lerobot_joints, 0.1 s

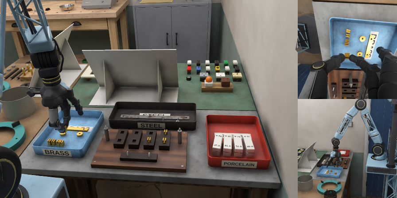R joints 10 21 22 132 -17 29 22, 520 75 84, 0 -1 -100, 100 5 0, 10, tips 0 -19 175, 30 94 176, 0 15 176, -30 95 176. Torso joints 469. Camera -278 -450 686, 84 20 -50, 20 -98 -6
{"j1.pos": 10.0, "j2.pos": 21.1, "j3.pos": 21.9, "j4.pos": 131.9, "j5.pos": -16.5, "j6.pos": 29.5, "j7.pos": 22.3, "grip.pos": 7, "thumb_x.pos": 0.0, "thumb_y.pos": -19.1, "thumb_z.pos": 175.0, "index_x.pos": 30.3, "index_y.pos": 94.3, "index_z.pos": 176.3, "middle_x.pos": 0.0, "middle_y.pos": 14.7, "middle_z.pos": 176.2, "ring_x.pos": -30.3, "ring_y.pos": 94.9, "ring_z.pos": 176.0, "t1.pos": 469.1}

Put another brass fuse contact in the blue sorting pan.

{"j1.pos": 8.6, "j2.pos": 23.1, "j3.pos": 20.8, "j4.pos": 132.5, "j5.pos": -17.6, "j6.pos": 26.8, "j7.pos": 23.8, "grip.pos": 0, "thumb_x.pos": 0.0, "thumb_y.pos": -9.2, "thumb_z.pos": 171.5, "index_x.pos": 30.3, "index_y.pos": 94.2, "index_z.pos": 176.3, "middle_x.pos": 0.0, "middle_y.pos": -0.2, "middle_z.pos": 170.1, "ring_x.pos": -30.3, "ring_y.pos": 94.0, "ring_z.pos": 176.4, "t1.pos": 469.3}
